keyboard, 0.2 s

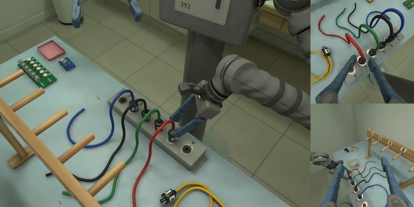R -111 340 530, 22 48 -85, -95 -9 -29, 124. L 57 665 460, -54 84 -1, -2 0 100, 41. Camera 786, -1 77 63, 100 1 0

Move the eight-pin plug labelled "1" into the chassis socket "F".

L> a6 f20 w1 e1
